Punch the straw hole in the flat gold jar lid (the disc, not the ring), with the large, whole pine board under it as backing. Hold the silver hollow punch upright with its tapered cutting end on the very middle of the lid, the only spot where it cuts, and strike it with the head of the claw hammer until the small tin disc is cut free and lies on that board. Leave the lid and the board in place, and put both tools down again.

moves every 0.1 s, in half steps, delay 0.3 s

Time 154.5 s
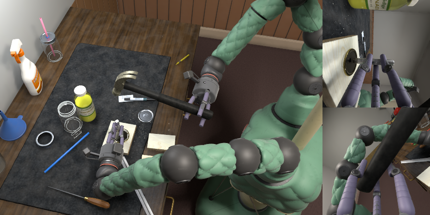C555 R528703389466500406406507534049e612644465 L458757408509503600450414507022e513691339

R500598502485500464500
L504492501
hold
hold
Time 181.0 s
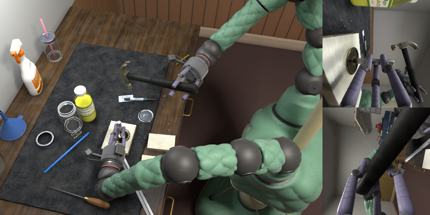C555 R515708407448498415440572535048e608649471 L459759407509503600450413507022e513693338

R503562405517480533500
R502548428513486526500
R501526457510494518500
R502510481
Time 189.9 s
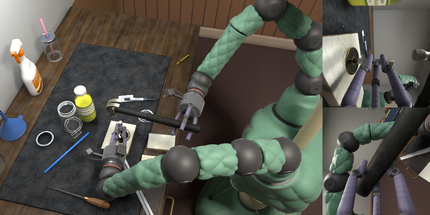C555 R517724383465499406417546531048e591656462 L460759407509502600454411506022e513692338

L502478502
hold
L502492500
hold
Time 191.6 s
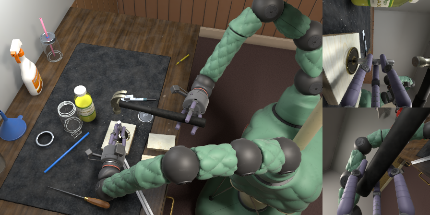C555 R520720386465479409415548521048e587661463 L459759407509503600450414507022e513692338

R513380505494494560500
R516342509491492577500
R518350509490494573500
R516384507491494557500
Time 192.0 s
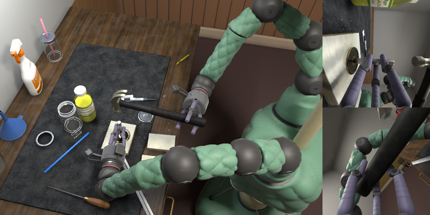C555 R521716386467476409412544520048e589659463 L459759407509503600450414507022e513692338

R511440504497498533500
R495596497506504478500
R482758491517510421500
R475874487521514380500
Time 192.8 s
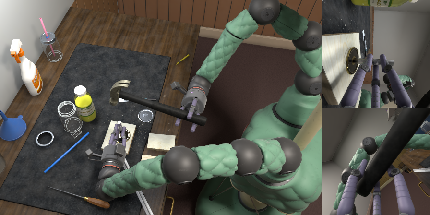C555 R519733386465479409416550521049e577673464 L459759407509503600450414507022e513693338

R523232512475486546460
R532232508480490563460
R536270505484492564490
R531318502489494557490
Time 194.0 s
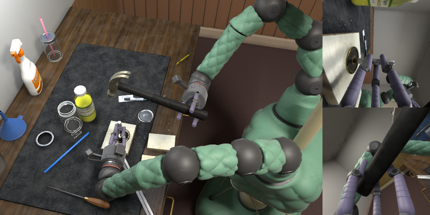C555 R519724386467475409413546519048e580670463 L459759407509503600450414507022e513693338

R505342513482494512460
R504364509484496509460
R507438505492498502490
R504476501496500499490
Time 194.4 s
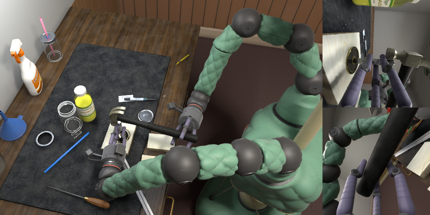C555 R517740387465483408415546524049e578671464 L459759407509503600449414507022e513693338

R502488502498500502490
hold
R502492500
hold
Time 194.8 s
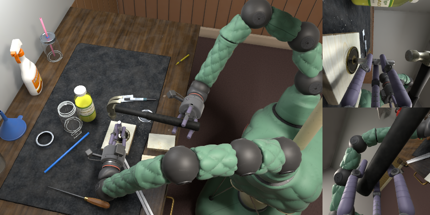C555 R518728388466478409415548520048e581667464 L459759407509503600450414507022e513693338

hold
hold
R508484500 L504498501500500508500
R512472500504500507500 L508498500500500512500
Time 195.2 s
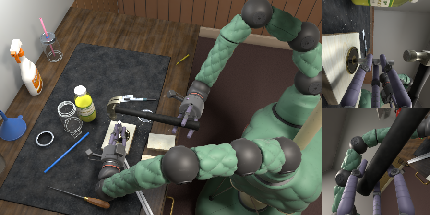C555 R517728387466477409415549520048e581667464 L459759407509503600450414507022e513693338

R518458496503502505500 L508498500501500514500
R520452496506500507500 L508498500500500512500
R520452496504500507500 L502498502500500500500
R518458496504500507500 L496496503498500490500
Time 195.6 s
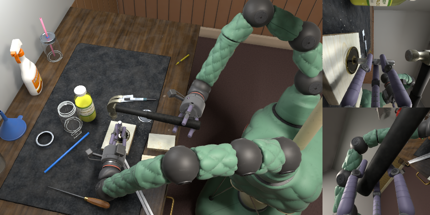C555 R519725387465478409415549520048e583665464 L460759407509503600454411507022e513692338

R512470498 L496490503498500488500
R510482498 L498480502498500492500
L500474500
R504492501 L502472500
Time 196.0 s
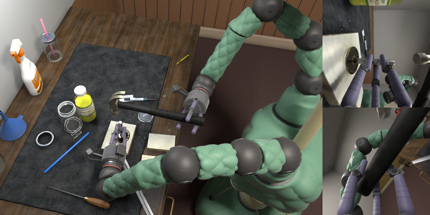C555 R521719387464479409416550521048e588660464 L459759407509503600452413507022e513692338

hold
L502488502
hold
hold
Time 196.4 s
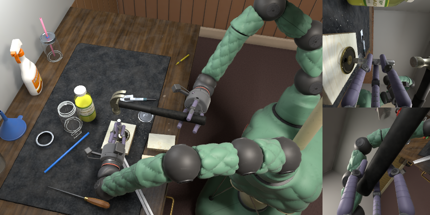C555 R521718387465479409416550521048e589659464 L459756407509503600451413507022e514690338

hold
L502500500
L502506500
L500512500
L500514502
L502514502
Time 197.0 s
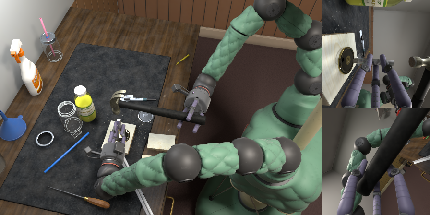C555 R521718387465479409416550521048e589659464 L459756408509503600451413507022e514690338

L502510502
hold
hold
hold
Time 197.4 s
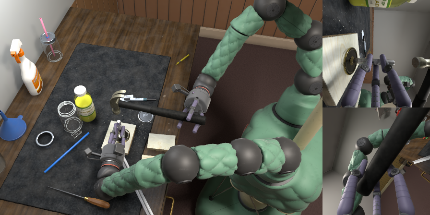C555 R521718387465479409416550521048e589659464 L459758408509503600451413507022e513692339

R507446505498498533500
R512400508495496556500
R515368511492494573500
R516372511492494571500
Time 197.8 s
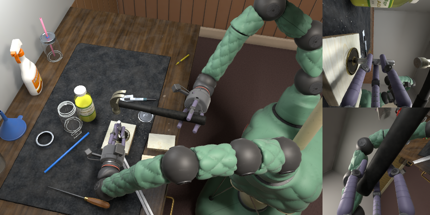C555 R522717387465478409415549520048e589659464 L459759408509503600450413507022e512693339

R514402509493494555500
R509452506496498531500
R498604498507504476500
R488762492517508421500
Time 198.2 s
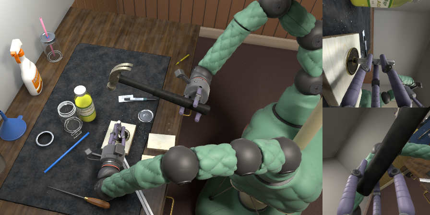C555 R523698388479463409403517516048e593656463 L459759408509503600451413507022e512693339

R483870487521512383500
R487894486524512375500
R493732493517508431500
R501516504496498462460 L504498499
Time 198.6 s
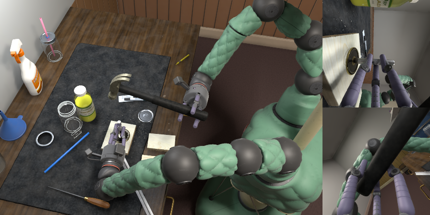C555 R521728388466477409414547520048e582667465 L459759408509503600450413507022e512693339

R514326509480492512460
R522250508480490541460
R526232507477490549460
R529266504483492558490 L504498501
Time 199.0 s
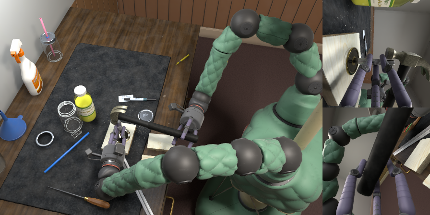C555 R519743388464483408414545525049e576676465 L459759408510502599450414507022e512693339

R527312503486494554490
R519360504491496545490
R510474500498498511500
R495654495509504455500
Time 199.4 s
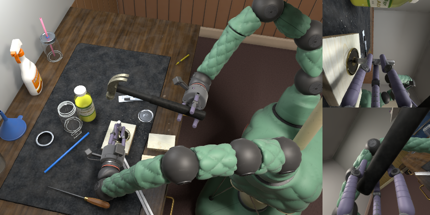C555 R523704389476465409404522517049e591658464 L459759408509503600451413507022e512693339

R485808489519508404500
R483886487522512377500
R489852488523510389500
R493642497514506456500
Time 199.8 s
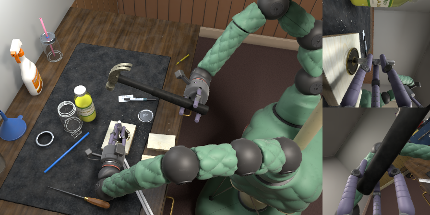C555 R522718388470472409409538518049e586663464 L459759408509503600451413507022e512693339

R504438507490498480460
R504340511486496513460
R502348510486496513460
R507422505492498500490
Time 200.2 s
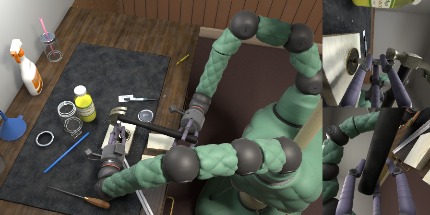C555 R520750387463486408418551525055e574680465 L459759408509503600450414507022e512693339

R504468501496500499490
R502484502498500502490
hold
hold
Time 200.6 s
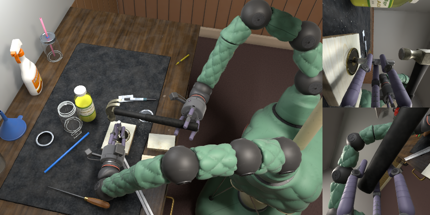C555 R520732388465480409416550521049e581669465 L459759408509503600451413507022e512693339

hold
hold
hold
R506480499 L504494501
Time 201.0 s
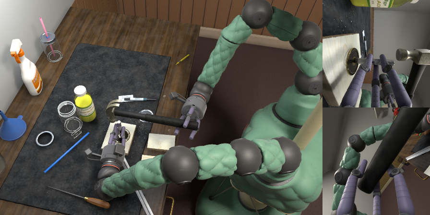C555 R520731388465479409417552520049e582669465 L459759408509503600451413507022e512693339

R510468498 L504490501
R518456498504500511500
R526452497505500513500
R530452498 L504496499
R530456496 L502502500
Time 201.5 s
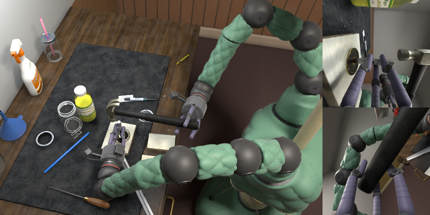C555 R520729388464479409417552521049e584666465 L459759408509503600450413507022e513692339

R522468498
hold
hold
hold
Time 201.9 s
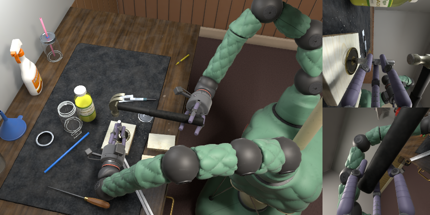C555 R524722388464480409416550521049e590661465 L459759408509503600451413507022e513693338

hold
R507436505497498535500
R512378508492494561500
R515342511490494580500
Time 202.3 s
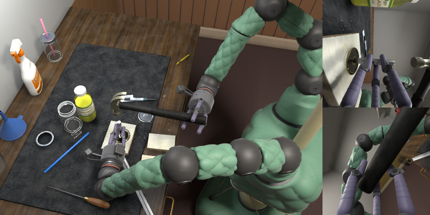C555 R525721388465480409416550521049e590660465 L459759408509503600450413507022e513693339

R515348511489494578500
R514382509490496559500
R509440506495496534500
R500596498506502478500e451534508
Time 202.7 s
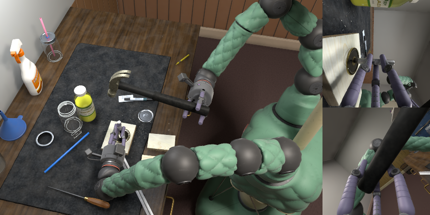C555 R526701389477465409404521517049e595656464 L459759408509503600451413507022e512693339

R490760490519508421500
R487874484525512381500
R491900484527512372500
R496720493520506437500
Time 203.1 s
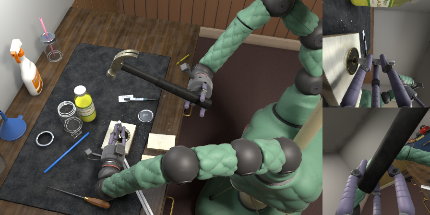C555 R526709389475467409405525517049e590659465 L459759407509503600451413507022e512693339

R499480504500498498460
R506314511486494529460
R513278505488496529460
R522336498494496520490
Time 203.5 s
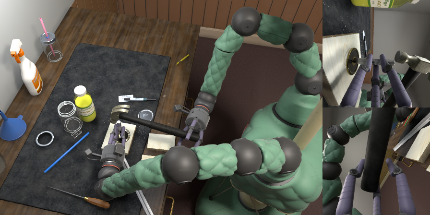C555 R524751388462488408422557525055e575678467 L459759408509503600450414507022e513693338

R518412496500498510490
R508458498500500508490
hold
hold
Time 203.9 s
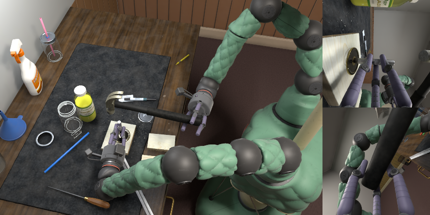C555 R526723388465480409417551521046e589661465 L459759407509503600451413507022e513693338

R504492501
hold
hold
hold
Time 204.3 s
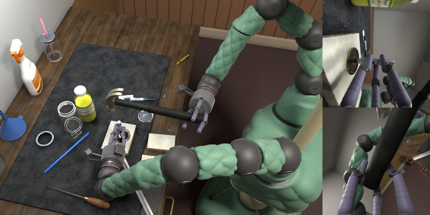C555 R526721388464479409417552521046e590660465 L459759407509503600450413507022e513693338

R501490504502504508500 L506498501499500504500
R502484508501508504500 L506498501500500508500
R501472514500516498500 L508498500500500510500
R502464520498522492500 L508498500500500510500
R501456526498528490500 L504496501500500502500
R502454530496530489500 L500492500499500494500
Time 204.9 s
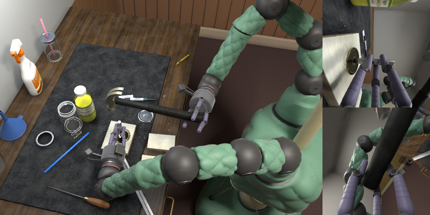C555 R526720389461479410419554523046e592658465 L459759407509503600452412507022e513692338

R500456533496530489500 L498484500498500490500
R495460538493530487500 L498474500498500492500
R490466549491528486500 L500470500
R482474561489528486500 L502474502
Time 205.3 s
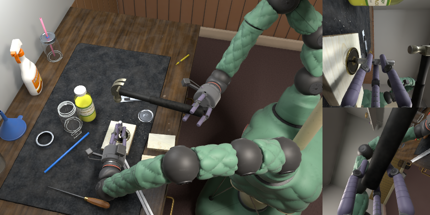C555 R525714393445482418430564533046e604651465 L459759407509503600453412507022e513692338

R475480570489526484500 L502482502
R470482573487526484500
R470484575487526484500
R471484577487526484500
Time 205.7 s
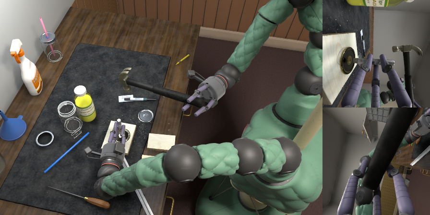C555 R523710401430485430446575538046e612647466 L459755408509503599451413508022e514690338

R469484578487526484500
R469486580486526482500
R468488582484524483500
R468488584482524483500
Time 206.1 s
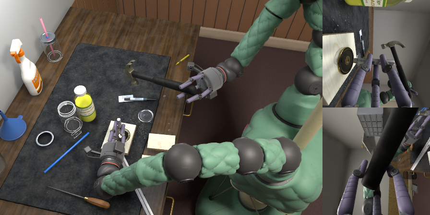C555 R518708414418489443464586536046e618645468 L459755408509503599450413507022e514689338

R465488589481522486500
R464488593481522486500
R462488595479520486500
R463490597478520484500
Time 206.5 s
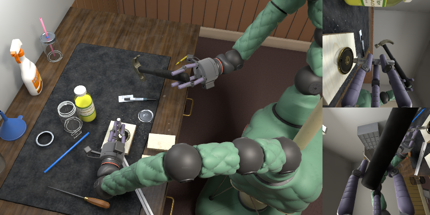C555 R512707427410495456481594528046e622644470 L459755408509503600451413507022e514690338

R462488595476520484500
R462486595476520484500
R459480592477518486500
R457476590475518487500
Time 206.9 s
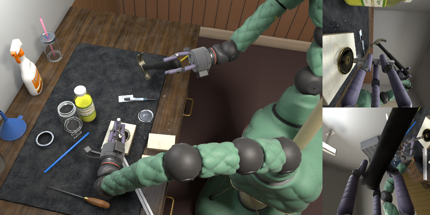C555 R505707442406500467495599514046e624644473 L459755408509503600451413507022e514690338

R454472587475518487500
R452468587473518487500
R452468587473516487500
R452468587471516488500
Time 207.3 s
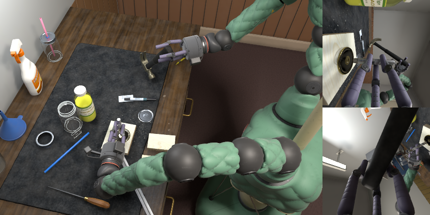C555 R498704457403506476507600496046e624643475 L459755408509503600451413507022e514689338

R457474590469514488500
R462482593469514488500
R466490597467514490500
R469496600467516490500
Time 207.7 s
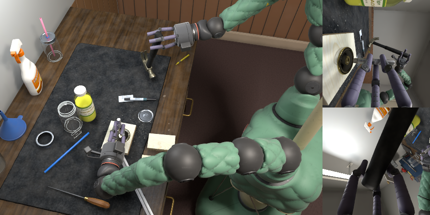C555 R490700471402511484515596477046e622644477 L459755408509503600451413507022e514689338

R472498595469514490500
R476500584474512491500
R484504564480510494500
R492506540487506496500
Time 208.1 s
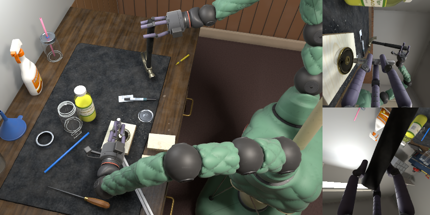C555 R483700486402516488519588457046e618646481 L459755408509503600451413507022e514689338

R498506523
R502504510
hold
hold
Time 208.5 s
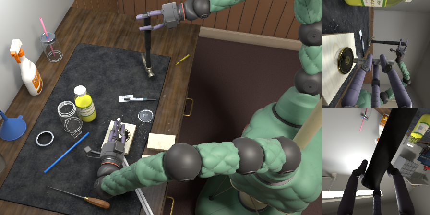C555 R480701496402518491520582446046e615648484 L459755408509503600450413507022e514689338

hold
L515496511
L527494523
L545492540
L555490550
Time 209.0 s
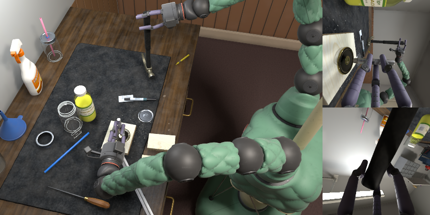C555 R480702497402518491520581445046e615648484 L459755408509503600451413507022e514689338

L555492550
L549492541500500500500
L532494526
hold
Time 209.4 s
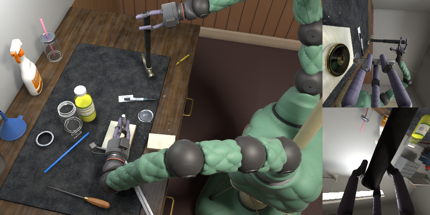C555 R480702497402518491520581445046e615648484 L466754414509503600451413507022e516685341

hold
hold
hold
R502500500500500500528
